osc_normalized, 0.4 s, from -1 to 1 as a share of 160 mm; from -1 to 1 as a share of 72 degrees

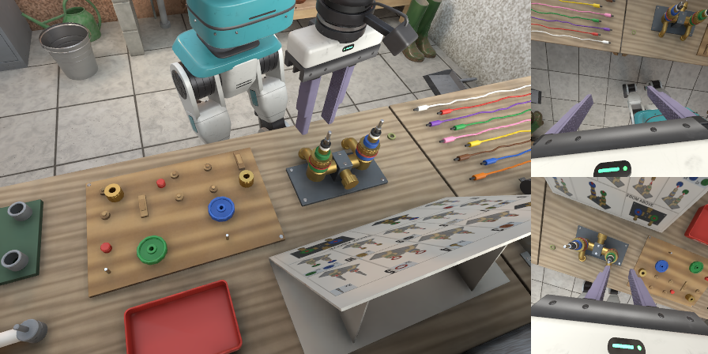R 519 -153 1044, 1 0 -100, -8 -100 0, 44. L 341 229 1179, 0 0 -100, 0 -100 0, 128. Base. Camera 771 -459 1429, -43 36 -83, 57 82 6

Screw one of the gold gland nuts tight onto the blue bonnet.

[-0.195, -0.348, -0.369, -0.001, 0.004, 0.193, 0.32, 0.000, 0.000, 0.000, 0.000, 0.000, 0.000, -1.00, 0.000, 0.000, 0.000]
